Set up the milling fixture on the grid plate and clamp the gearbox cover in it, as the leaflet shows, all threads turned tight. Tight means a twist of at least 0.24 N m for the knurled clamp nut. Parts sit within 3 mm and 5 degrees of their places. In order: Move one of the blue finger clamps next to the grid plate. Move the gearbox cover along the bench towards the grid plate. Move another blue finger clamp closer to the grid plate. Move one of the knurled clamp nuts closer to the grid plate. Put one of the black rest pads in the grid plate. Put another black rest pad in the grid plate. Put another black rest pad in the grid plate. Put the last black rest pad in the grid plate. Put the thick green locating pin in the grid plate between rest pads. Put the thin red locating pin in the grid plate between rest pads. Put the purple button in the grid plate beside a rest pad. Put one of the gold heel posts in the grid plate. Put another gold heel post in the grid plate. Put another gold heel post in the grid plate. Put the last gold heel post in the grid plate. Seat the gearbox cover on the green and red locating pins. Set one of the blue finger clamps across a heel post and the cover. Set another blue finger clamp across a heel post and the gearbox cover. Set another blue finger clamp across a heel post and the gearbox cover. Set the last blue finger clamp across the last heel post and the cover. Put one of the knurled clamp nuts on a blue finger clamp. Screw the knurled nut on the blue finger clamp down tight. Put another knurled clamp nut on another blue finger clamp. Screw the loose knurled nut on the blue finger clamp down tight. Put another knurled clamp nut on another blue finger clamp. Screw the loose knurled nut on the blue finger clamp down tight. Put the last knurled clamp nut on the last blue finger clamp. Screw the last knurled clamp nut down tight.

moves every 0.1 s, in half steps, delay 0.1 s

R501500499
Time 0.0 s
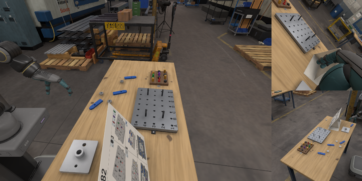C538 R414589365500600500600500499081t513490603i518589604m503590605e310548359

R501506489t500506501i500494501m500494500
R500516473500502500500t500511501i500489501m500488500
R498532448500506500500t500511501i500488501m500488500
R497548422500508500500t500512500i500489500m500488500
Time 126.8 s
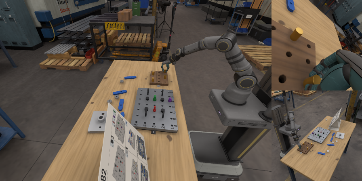C538 R563646511500600500422500562014t513523604i518549606m504550605e629563443

R499442496500492500500i500493497
R498426486500484500500t501508498
R491420460500474500500
R482422430500466500500t501510498i499493498m500497499
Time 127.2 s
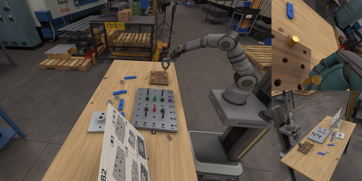C538 R563637510500600500418500558014t513523604i518548605m503550605e631561441

R474442400499460499500t501511498i499492498
R470464384499458499500t501512497i499492497
R468488375500458500500i499491497
R467502371499458501500
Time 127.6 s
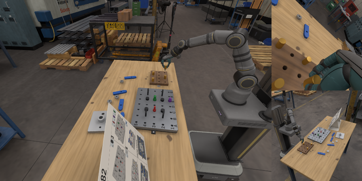C538 R558628491500600500406500535013t512523604i518548606m503550605e638555435

R468510370499460501500
R468514370499460499500
R468516372499460499500
R467518371499458499500
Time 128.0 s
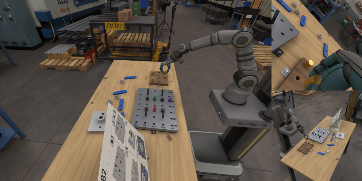C538 R553629472500600500401500515013t512523604i518548606m503550605e641553433

R467522374500458500500
R469526377500460500500
R474530394499464501500
R479534417499470501500
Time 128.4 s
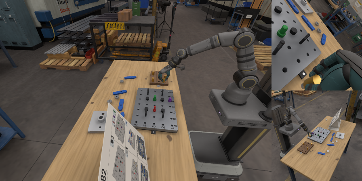C538 R548633451500600500400500492013t512523604i518548606m503550605e640553430

R486536445499478501500
R492536470
R496526487500494500500
hold
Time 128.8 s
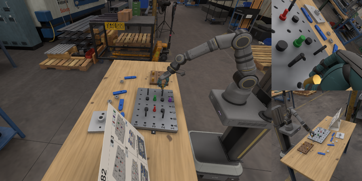C538 R546639442500600500402500480013t512523604i518548606m503550605e637555430

Rt503511497i499490496
hold
hold
hold
